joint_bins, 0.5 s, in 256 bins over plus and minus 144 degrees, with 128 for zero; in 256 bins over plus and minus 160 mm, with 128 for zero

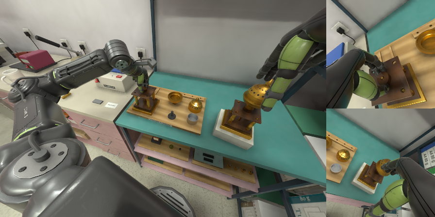R joints 138 28 -84 110 -77 97 -96, 358 -48 1196, 0 0 -100, 100 0 0, 96, tips 15 -12 123, 21 106 124, 4 106 125, -13 107 122, -28 104 102. L joints 75 78 -55 125 66 -90 61, 432 352 1005, 1 -2 -100, -95 -32 0, 23, tips 15 -27 124, 25 -66 126, 7 -65 125, -10 -43 56, -22 -42 51. Torso joints 357. Camera 91 42 1327, 60 35 -72, 50 -87 0

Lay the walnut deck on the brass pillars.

128 128 128 128 128 128 128 255 128 128 128 128 128 128 128 128 128 128 128 128 128 128 128 126 129 127 129 126 130 129 23 128 128 128 128 128 128 128 128 128 128 128 128 128 128 128 128
